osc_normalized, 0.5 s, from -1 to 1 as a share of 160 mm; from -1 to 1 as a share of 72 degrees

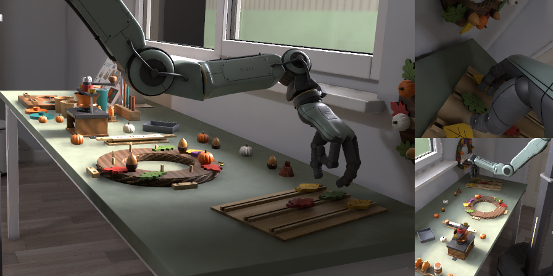R 664 304 61, 0 0 -100, 84 -55 0, 50, tips 20 22 148, 31 91 150, 8 91 150, -14 48 79. Base. Camera 743 -936 380, -28 94 -20, 95 30 5

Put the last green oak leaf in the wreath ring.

[0.058, -0.003, -0.169, 0.000, 0.000, 0.000, 0.18, -0.006, -0.004, 0.003, 0.001, -0.012, 0.003, 0.000, -0.017, 0.000, 0.000, 0.003, 0.000, 0.000, 0.000, 0.000]
